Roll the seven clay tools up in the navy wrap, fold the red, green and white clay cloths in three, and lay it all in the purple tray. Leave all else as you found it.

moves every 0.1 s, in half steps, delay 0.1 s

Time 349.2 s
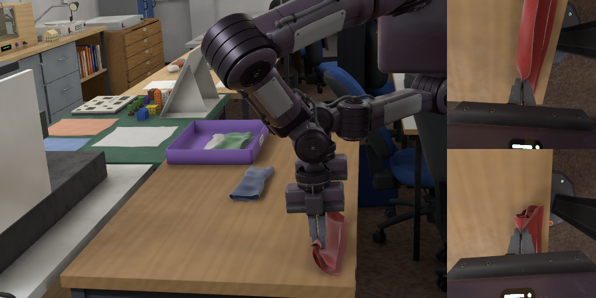C517 R543646593505600499598495481003e617590634 L534646549505600498598495481003e500536494

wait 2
R503498501 L501498502
R501494502 L499494503
R496486506501500502500 L495488504501500502500
R491480508499502503500 L490480507502502504500
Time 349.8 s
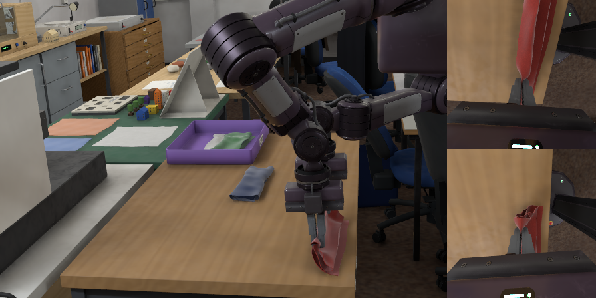C517 R543644593504600500598496481003e616590635 L533644550504600499598495481003e500536494

R487474510500502504500 L485472511502502504500
R483468512502502504500 L481466512502502504500
R481466512502504504500 L481466512500502504500
R480466513500504504500 L480466513500504504500e491476508
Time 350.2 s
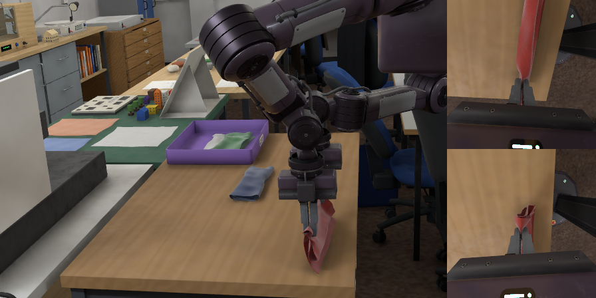C517 R539639595502600500598498479003e614590638 L529638552502600500598498479003e499533493

R481466517500504504500 L474468520500504504500
R477468523502504504500 L472470525502504504500
R475472528502506504500 L467470530501506506500
R472472530501506506500 L464472533501506506500
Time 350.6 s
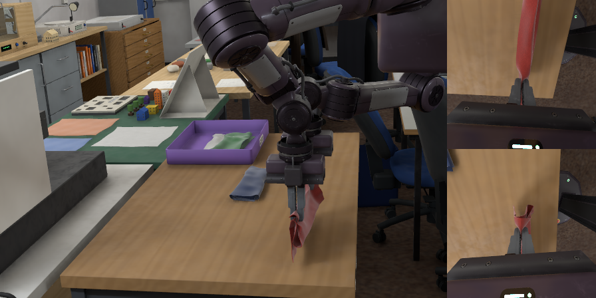C517 R534632599499600500597501476003e610589640 L523632556499600501597501476003e497528495

R474474531501506506500 L463474536501506506500
R473474534501508506500 L462474538501508506500
R471474534501508506500 L462472538501508506500
R473474534502506505500 L461472537501506506500e488476527
